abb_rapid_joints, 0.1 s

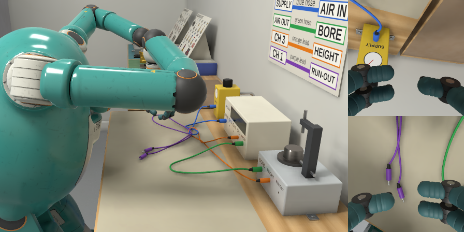R joints 94 35 -59 120 89 -100 154, 336 9 130, 5 6 -100, 63 -77 -2, 23, tips 0 -21 130, 12 20 130, -12 20 130. L joints 66 105 -52 138 50 -68 -6, 468 384 173, 70 23 -68, -28 96 4, 23, tips 0 20 129, 12 -20 131, -12 -19 130. Torso joints 463. Base. Camera 237 -1040 512, 13 93 -34, 99 -13 2
T_ROB_R: MoveAbsJ [94.1,34.7,-58.9,119.8,88.6,-99.8,154.0], vmax, fine, tool0;
T_ROB_R: g_MoveTo 23.0;
T_ROB_R: Set_thumb [0.0,-20.5,129.7];
T_ROB_R: Set_index [11.5,19.6,130.4];
T_ROB_R: Set_middle [-11.5,19.5,130.2];
T_ROB_L: MoveAbsJ [65.5,104.8,-52.3,138.3,50.5,-68.3,-6.4], vmax, fine, tool0;
T_ROB_L: g_MoveTo 23.0;
T_ROB_L: Set_thumb [0.0,20.5,129.4];
T_ROB_L: Set_index [11.5,-19.9,130.8];
T_ROB_L: Set_middle [-11.5,-19.4,130.4];
Set_torso [462.6];
Set_base [0.0,0.0,0.0];

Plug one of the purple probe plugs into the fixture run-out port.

T_ROB_R: MoveAbsJ [94.5,34.1,-59.0,120.0,88.6,-100.0,154.8], vmax, fine, tool0;
T_ROB_R: g_MoveTo 23.3;
T_ROB_R: Set_thumb [0.0,-21.3,129.4];
T_ROB_R: Set_index [11.5,19.5,130.5];
T_ROB_R: Set_middle [-11.5,19.5,130.3];
T_ROB_L: MoveAbsJ [65.1,106.2,-52.4,138.9,50.4,-67.1,-6.0], vmax, fine, tool0;
T_ROB_L: Set_thumb [0.0,21.1,129.3];
T_ROB_L: Set_index [11.5,-20.0,130.8];
T_ROB_L: Set_middle [-11.5,-19.3,130.5];
Set_base [-11.3,9.1,0.0];
